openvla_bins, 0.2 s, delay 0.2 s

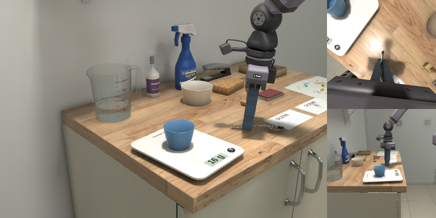R 220 39 925, -6 92 40, 23 -37 90, 7. Camera 1277, -2 -93 -38

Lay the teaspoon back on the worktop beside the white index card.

128 128 128 128 128 128 1
